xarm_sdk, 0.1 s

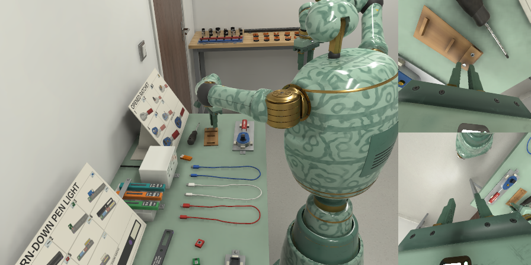R 310 -183 320, 0 0 -100, 0 100 0, 46. L 584 109 41, 0 0 -100, 96 -27 -1, 17. Base. Camera -564 984 875, 71 -48 -52, -60 -80 -8
right.set_servo_cartesian([310.1, -182.6, 320.0, 179.9, -0.1, 179.9])
right.set_gripper_position(353)
left.set_servo_cartesian([583.9, 109.3, 41.3, -179.7, 0.0, 74.5])
left.set_gripper_position(132)
base.move(0.0, 0.0, 0.0)

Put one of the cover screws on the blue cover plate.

right.set_servo_cartesian([310.0, -182.4, 320.0, 180.0, 0.0, 179.9])
left.set_servo_cartesian([583.1, 108.4, 36.8, -180.2, 0.0, 82.5])
